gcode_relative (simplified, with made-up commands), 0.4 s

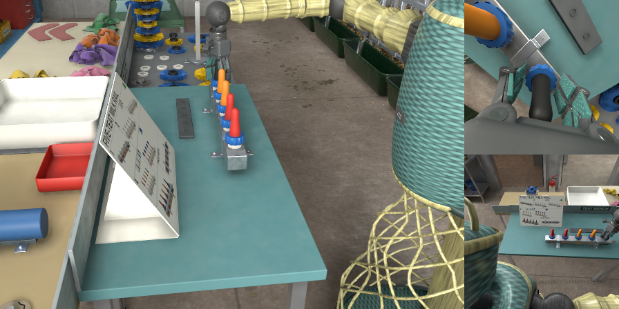R 670 -577 111, 0 0 -100, 64 -77 -1, 64. Base. Camera 639 1053 717, -1 -87 -50, -100 1 2

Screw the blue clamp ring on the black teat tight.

G91 G1 X-0.6 Y0.8 Z0.0 A-0.4 B-0.1 C43.2 S63.8
